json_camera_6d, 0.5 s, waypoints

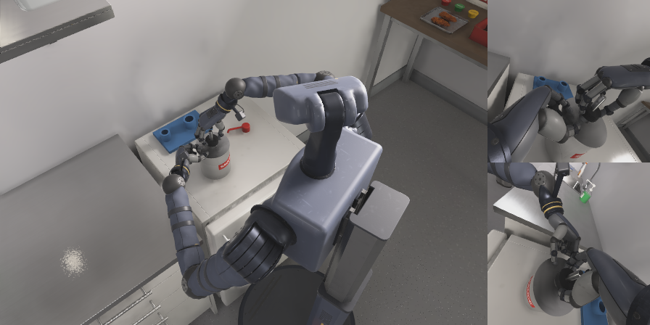R -115 -85 1393, 2 62 79, -94 27 -19, 38, tips 15 21 124, 24 73 125, 6 74 125, -10 40 61, -21 40 55. L -153 -42 1394, 69 -21 69, 65 60 -47, 12, tips 20 -25 124, 18 -62 123, 6 -44 72, -10 -41 64, -21 -39 58. Base. Camera 1220, -3 -61 -79
{"right": {"position": [-0.115, -0.085, 1.393], "rotation": [0.331, 0.737, -0.590, -0.943, 0.274, -0.187], "gripper": 0.038, "thumb": [0.015, 0.021, 0.124], "index": [0.024, 0.073, 0.125], "middle": [0.006, 0.074, 0.125], "ring": [-0.010, 0.040, 0.061], "little": [-0.021, 0.040, 0.055]}, "left": {"position": [-0.153, -0.042, 1.394], "rotation": [0.316, -0.774, -0.549, 0.653, 0.597, -0.466], "gripper": 0.012, "thumb": [0.020, -0.025, 0.124], "index": [0.018, -0.062, 0.123], "middle": [0.006, -0.044, 0.072], "ring": [-0.010, -0.041, 0.064], "little": [-0.021, -0.039, 0.058]}, "base": [0.000, 0.000, 0.000]}

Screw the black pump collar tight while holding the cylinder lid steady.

{"right": {"position": [-0.117, -0.084, 1.395], "rotation": [-0.620, 0.624, -0.476, -0.784, -0.474, 0.400], "gripper": 0.024, "thumb": [0.016, 0.028, 0.123], "index": [0.023, 0.069, 0.124], "middle": [0.006, 0.069, 0.124], "ring": [-0.010, 0.041, 0.057], "little": [-0.021, 0.041, 0.053]}, "left": {"position": [-0.153, -0.035, 1.403], "rotation": [0.319, -0.786, -0.530, 0.652, 0.588, -0.479], "gripper": 0.020, "thumb": [0.015, -0.023, 0.124], "index": [0.015, -0.071, 0.125], "middle": [0.006, -0.044, 0.072], "ring": [-0.010, -0.041, 0.063], "little": [-0.021, -0.039, 0.057]}, "base": [0.000, 0.000, 0.000]}
